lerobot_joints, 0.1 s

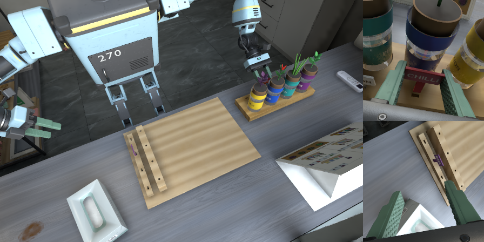R joints 47 75 -10 121 115 -89 54, 367 -313 284, 0 58 -81, 25 79 56, 56. L joints 58 106 -92 114 -74 -25 -18, 370 565 103, 86 -1 -51, -1 -100 0, 45. Torso joints 454. Base. Camera 905 -45 841, -55 18 -81, 40 91 -7
{"right_j1.pos": 46.6, "right_j2.pos": 75.1, "right_j3.pos": -9.5, "right_j4.pos": 120.8, "right_j5.pos": 115.2, "right_j6.pos": -89.2, "right_j7.pos": 54.5, "right_grip.pos": 51, "left_j1.pos": 58.2, "left_j2.pos": 105.6, "left_j3.pos": -91.6, "left_j4.pos": 113.6, "left_j5.pos": -74.1, "left_j6.pos": -24.6, "left_j7.pos": -18.3, "left_grip.pos": 41, "t1.pos": 454.0, "forward.pos": 0.0, "left.pos": 0.0, "turn_left.pos": 0.0}

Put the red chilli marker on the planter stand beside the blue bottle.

{"right_j1.pos": 46.7, "right_j2.pos": 75.1, "right_j3.pos": -9.6, "right_j4.pos": 120.8, "right_j5.pos": 115.2, "right_j6.pos": -89.2, "right_j7.pos": 54.5, "right_grip.pos": 51, "left_j1.pos": 58.1, "left_j2.pos": 105.5, "left_j3.pos": -91.4, "left_j4.pos": 113.7, "left_j5.pos": -73.5, "left_j6.pos": -24.6, "left_j7.pos": -18.9, "left_grip.pos": 38, "t1.pos": 454.0, "forward.pos": 0.0, "left.pos": 0.0, "turn_left.pos": 0.0}
